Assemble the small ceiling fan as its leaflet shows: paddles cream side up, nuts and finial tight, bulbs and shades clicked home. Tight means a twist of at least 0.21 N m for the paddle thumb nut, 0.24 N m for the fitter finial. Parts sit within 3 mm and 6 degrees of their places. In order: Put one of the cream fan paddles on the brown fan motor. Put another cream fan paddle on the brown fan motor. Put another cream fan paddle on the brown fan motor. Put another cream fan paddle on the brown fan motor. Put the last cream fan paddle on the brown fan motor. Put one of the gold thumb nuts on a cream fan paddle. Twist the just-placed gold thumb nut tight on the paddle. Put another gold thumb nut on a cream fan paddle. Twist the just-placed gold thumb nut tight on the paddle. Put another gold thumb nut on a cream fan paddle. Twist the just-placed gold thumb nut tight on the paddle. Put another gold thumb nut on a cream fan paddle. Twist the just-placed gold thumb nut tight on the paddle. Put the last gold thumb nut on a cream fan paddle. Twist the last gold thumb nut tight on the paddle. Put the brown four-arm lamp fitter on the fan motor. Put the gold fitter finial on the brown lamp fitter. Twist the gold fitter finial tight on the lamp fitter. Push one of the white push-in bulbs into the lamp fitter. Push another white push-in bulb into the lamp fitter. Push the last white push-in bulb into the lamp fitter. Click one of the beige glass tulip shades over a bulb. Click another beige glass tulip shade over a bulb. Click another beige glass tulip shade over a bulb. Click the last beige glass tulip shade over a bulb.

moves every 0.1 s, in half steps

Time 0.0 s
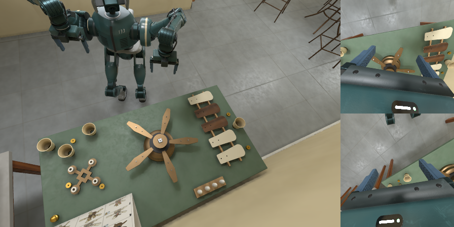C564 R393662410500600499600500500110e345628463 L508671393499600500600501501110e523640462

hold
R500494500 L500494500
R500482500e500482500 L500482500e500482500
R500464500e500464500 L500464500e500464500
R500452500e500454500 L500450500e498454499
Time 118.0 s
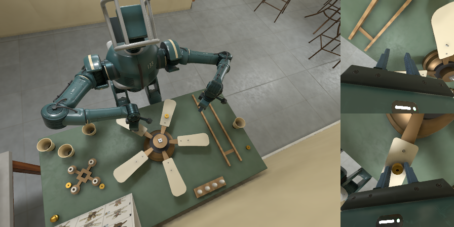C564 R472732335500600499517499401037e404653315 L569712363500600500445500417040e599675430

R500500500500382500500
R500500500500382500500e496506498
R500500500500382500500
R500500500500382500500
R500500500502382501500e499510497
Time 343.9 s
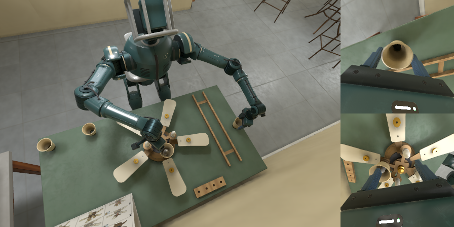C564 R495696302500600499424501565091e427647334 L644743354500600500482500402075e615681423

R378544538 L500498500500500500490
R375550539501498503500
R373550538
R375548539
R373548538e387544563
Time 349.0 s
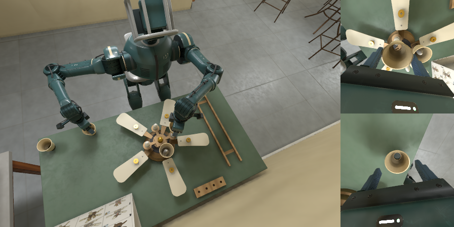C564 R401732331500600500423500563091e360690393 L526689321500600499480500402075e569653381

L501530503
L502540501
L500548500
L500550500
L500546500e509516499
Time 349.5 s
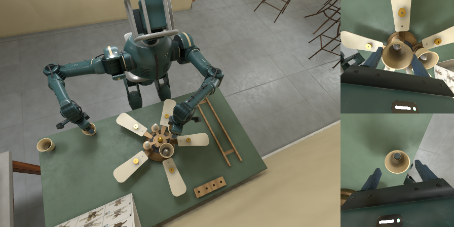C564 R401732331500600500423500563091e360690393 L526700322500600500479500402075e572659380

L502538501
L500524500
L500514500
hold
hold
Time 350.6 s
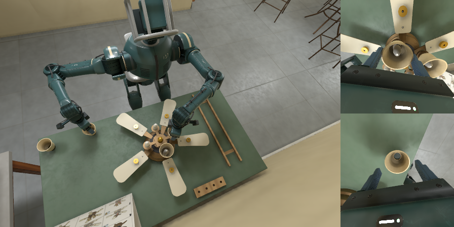C564 R401732331500600500423500563091e360690393 L526708322500600500479500402075e574662380

L500516500
L500520500
L500524500
L503528499503500499500
L503528499
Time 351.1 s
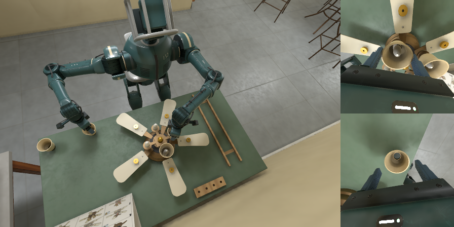C564 R401732332500600499423500563091e360690393 L526709322500600499479499402075e574663380

hold
hold
L502520501
L502510501
L502504501
L502496501
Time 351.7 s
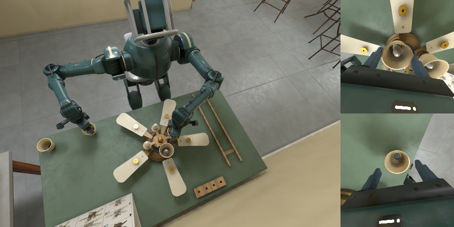C564 R401732332500600500423500563091e360690393 L526709322500600499479499402075e574663380

hold
hold
hold
L500500500500500500500
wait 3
L500500500500500500513
hold
hold
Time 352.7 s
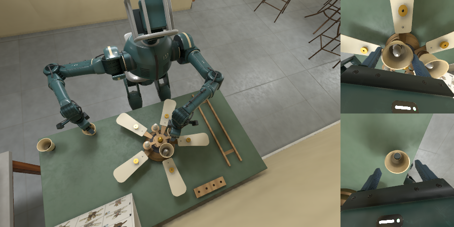C564 R401732331500600500423500563091e360690393 L526709322500600499479499402084e574663380

hold
hold
hold
R500510500 L502494501
R500520500 L502486501
R500536500 L502478501
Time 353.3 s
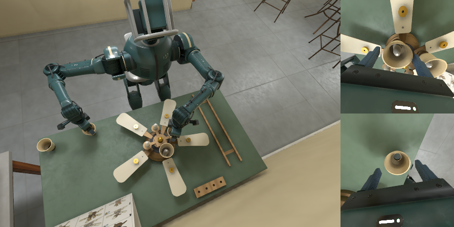C564 R401735331500600500423500563091e360690394 L526707322500600499479499402088e574663380

R499546502 L502472501502500501500
R500542500 L509464510
R500528500500500500460 L521462522
R500514500500500500460 L544468540
R500504500500500500460 L564482559
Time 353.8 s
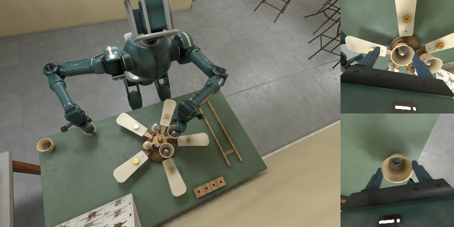C564 R401743331500600500423500563073e360689394 L532699328500600500479500402088e578659383

R500500500500500500460 L584498579500500500500e596500566
R500498500500500500490 L595514590e602508582
R500498500500500500490 L599524594e599518594
R500498500500500500490 L600528597
L600528597
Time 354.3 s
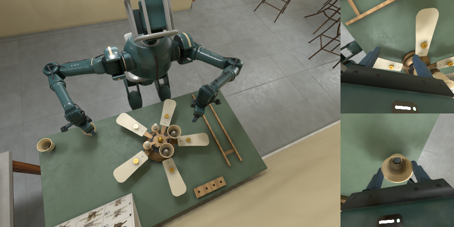C564 R401742332500600500423500563072e360689394 L558703351500600500479499402088e604662405

L600530596
L601530595
L601530595e545522630
L593526589
L577520576
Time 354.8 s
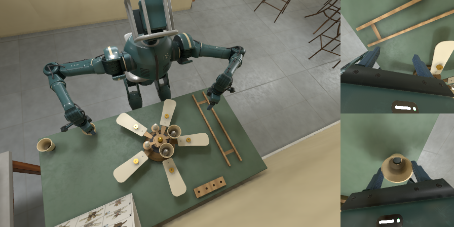C564 R401742332500600500423500563072e360689394 L583710375499600500479499402088e618670437

L555514554
L535508534
L517504516
hold
hold
hold
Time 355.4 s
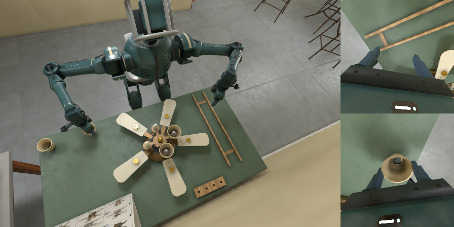C564 R401742332500600500423500563072e360689394 L589712381499600500479500402088e619672449

R500496500 L500500500500502500500
R500492500
R500484500
R502476501
R509462499
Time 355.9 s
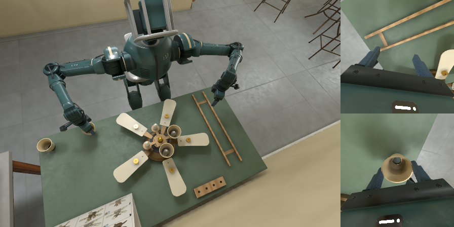C564 R401739332500600500423500563072e360689394 L589712381499600500478500402088e619672449

R518448499e503500484
R533434499e504494469
R552426500500498500500
R578422500
R600424501500498500500
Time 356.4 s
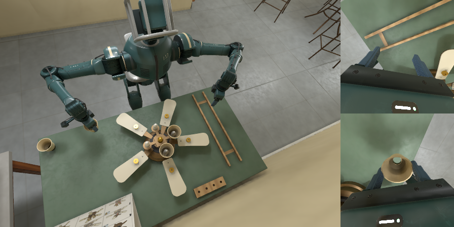C564 R412722331500600499422500563072e362685384 L589712381499600500478500402088e619672449

R615434501
R623442502500498500500
R626448501501498498500e563418403
R627448502501498498500e576414408
R626448499e587416417
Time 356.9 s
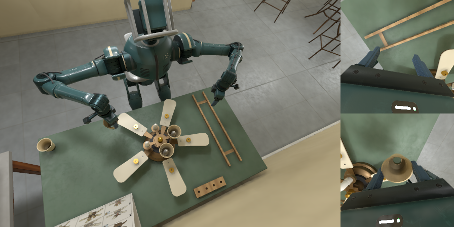C564 R444706331499600499421500561072e376665359 L589712381499600500478500402088e619672449

R630448500501498498500e599420425
R628448500e605426436
R628448500501498498500e611432447
R628450500499498497500e617440458
R626454499499498497500e617450469
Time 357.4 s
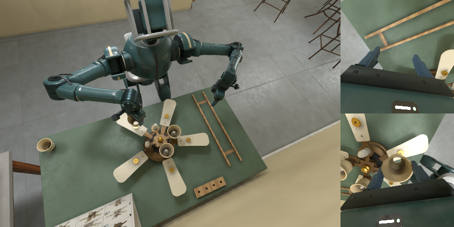C564 R477692331499600499420500560072e404646342 L589712381499600500478500402088e619672449

R616466499e609462479
R598478498499498497500
R572488498
R546496498
R523500497
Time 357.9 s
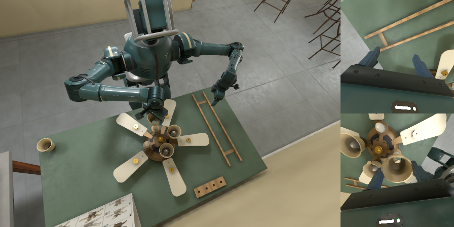C564 R500687331500600499419500559072e426639339 L589712381499600500478500402088e619672449

R506500496500500500500
R499500497
hold
hold
R500506500
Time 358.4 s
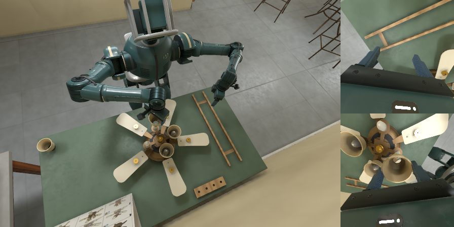C564 R501687331500600499419500559072e427639338 L589712381499600500478500402088e619672449

R500514500
R500530500
R500542500
R500548500
R500550500
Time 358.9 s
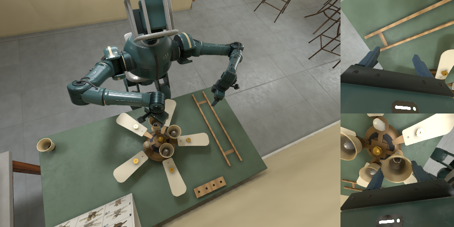C564 R501697331500600499419500559072e426643337 L589712381499600500478500402088e619672449

R499546502
R499538502
R498524499
R500512500
R500504500
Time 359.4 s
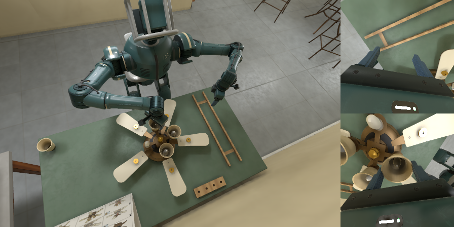C564 R501704331500600499419500559072e426646335 L589712381499600500478500402088e619672449

hold
hold
R500506500
R500512500
R500516500
R500516500
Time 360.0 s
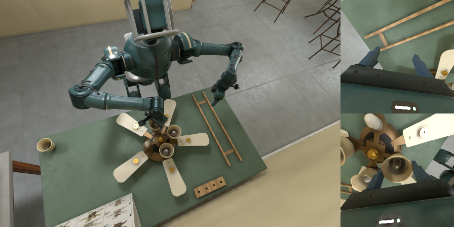C564 R501706331500600499419500559072e426647335 L589712381499600500478500402088e619672449

R500516500
R500516500
R500520500
R500524500
R500528500
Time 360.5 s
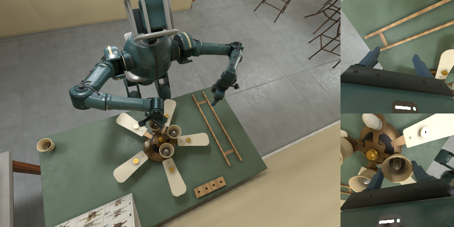C564 R501708331500600499419501559072e426648334 L589712381499600500478500402088e619672449

R500528500
hold
hold
R498520499
R498510499
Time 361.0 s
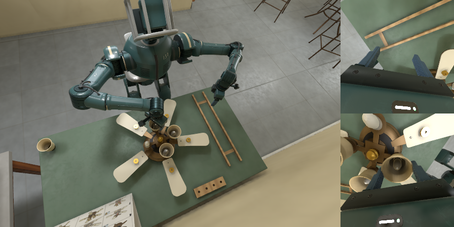C564 R501708331500600498420501559072e426648334 L589712381499600500478500402088e619672449

R498504499
R500496500
hold
hold
hold
R500500500500500500500
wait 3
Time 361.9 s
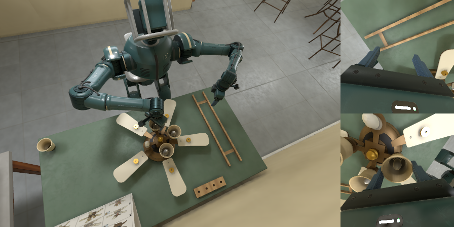C564 R501708331501600498420501559072e426648334 L589712381499600500478500402088e619672449

R500500500500500500516
hold
hold
hold
hold
hold
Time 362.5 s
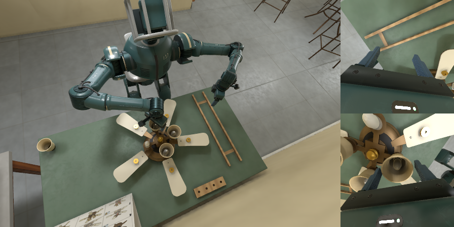C564 R501708331501600498420501559088e426648334 L589712381499600500478500402088e619672449

R500494500
R498486499501498503500
R500478500
R497474501
R486468498
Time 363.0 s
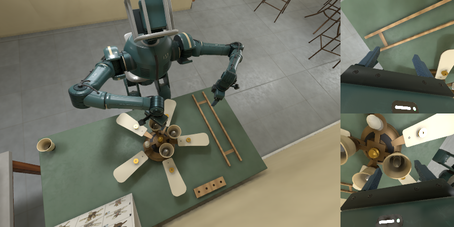C564 R500703331499600499419500559088e426646335 L589712381499600500478500402088e619672449

R470466494500500500503
R442474489
R416486484500502500500
R389500479
R372514479
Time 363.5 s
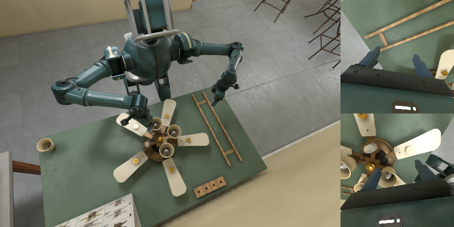C564 R480699327500600499420501559091e409648339 L589712381499600500478500402088e619672449

R368526479
R367532476502502501500
R367534476e398552561
R369534477
R369532477499502502500
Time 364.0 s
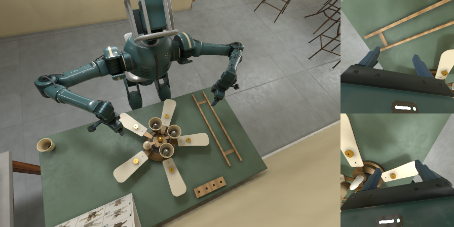C564 R444707322500600500420500560091e380662354 L589712381499600500478500402088e619672449

R369534477
R369534475
R367534475499502502500
R366534474
R365534476
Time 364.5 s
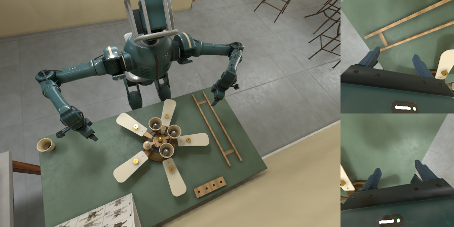C564 R410716316500600500421500561091e366677372 L589712381499600500478500402088e619672449

R366532474499502502500
R366532474e487530540
R366534474e491528533
R366534474499502502500
R366532474
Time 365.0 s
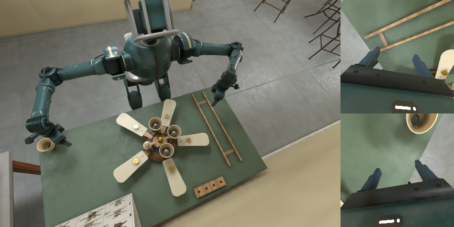C564 R375725311500600500422500563091e362684383 L589712381499600500478500402088e619672449

R367530475499502502500
R379528477
R398522479
R425516483
R453508487
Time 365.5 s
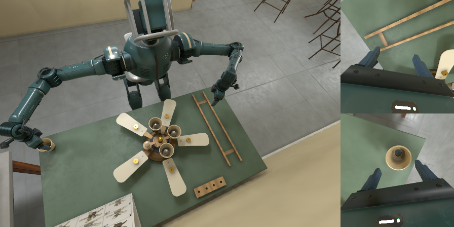C564 R349732307501600501423500563091e363682380 L589712381499600500478500402088e619672449

R477504493
hold
hold
hold
hold
R500508500
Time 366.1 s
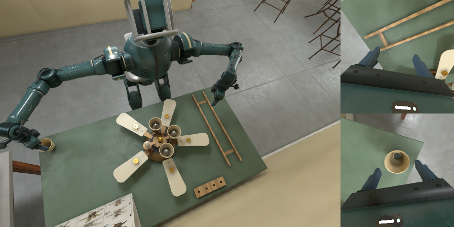C564 R347732306500600500422500563091e363681379 L589712381499600500478500402088e619672449

R500520500
R500536500
R499546497
R501540498
R500528500
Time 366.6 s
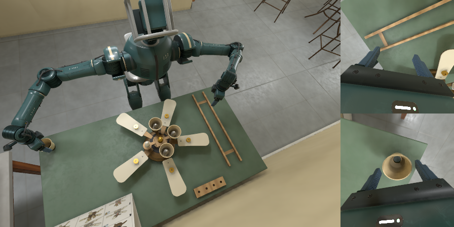C564 R347741306500600500422499563091e363681378 L589712381499600500478500402088e619672449

hold
R500504500
hold
R500500500500500500460
R500500500500500500460
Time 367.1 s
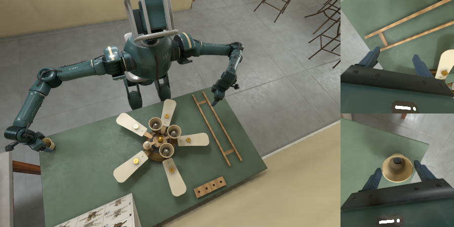C564 R347742306500600500422500563082e363681378 L589712381499600500478500402088e619672449

R500500500500502500460
R500500500500502500460
R500500500500500500490
R500500500500500500490
R500500500500500500490
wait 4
R500496500
R500492500
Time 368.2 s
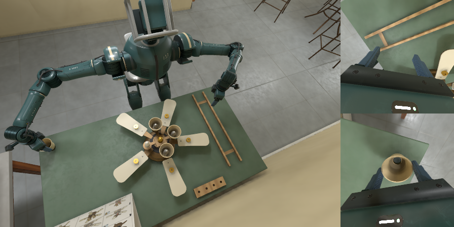C564 R347742306500600500423500564075e363681378 L589712381499600500478500402088e619672449

R500484500
R502478501e502508501
R511470500
R525466497
R550462499
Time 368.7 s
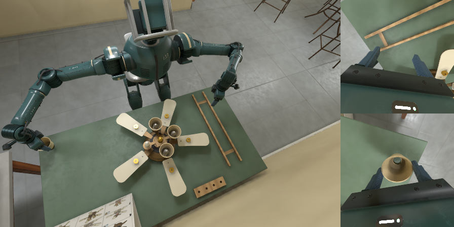C564 R349736306500600500423500564075e363682379 L589712381499600500478500402088e619672449

R575460501
R600458501
R617456501
R625454503
R627454503
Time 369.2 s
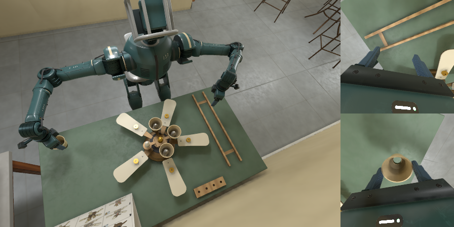C564 R375725305499600500423499564075e363681379 L589712381499600500478500402088e619672449

R627452502
R627454502501502498500
R627454502
R628454500
R626452501e540452441
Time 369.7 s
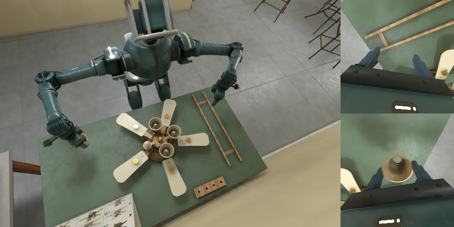C564 R408712305499600499424500565075e369674367 L589712381499600500478500402088e619672449

R627452502
R626452501
R627456502
R627454502501502498500
R626452501e579442446
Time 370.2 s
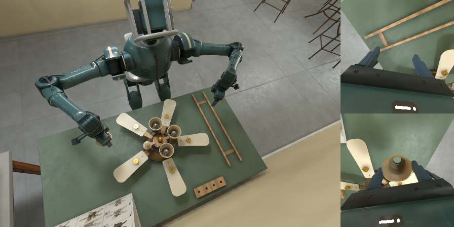C564 R441700305499600500424500565075e384660351 L589712381499600500478500402088e619672449

R626452501
R626452501
R626460501
R624466500
R610476501498502499500
